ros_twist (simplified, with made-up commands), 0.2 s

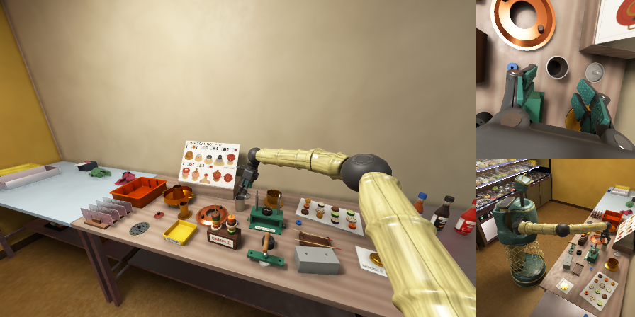R 989 -121 970, 19 21 -96, 86 -51 6, 73. Base. Camera 144 -8 1452, 94 -8 -32, -8 -100 0

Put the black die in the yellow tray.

twist: {linear: {x: -0.073, y: -0.078, z: 0.199}, angular: {x: -0.26, y: 0.02, z: 0.56}}
gripper: {position: 0.073}
cmd_vel: {linear: {x: 0.000, y: 0.000}, angular: {z: 0.00}}
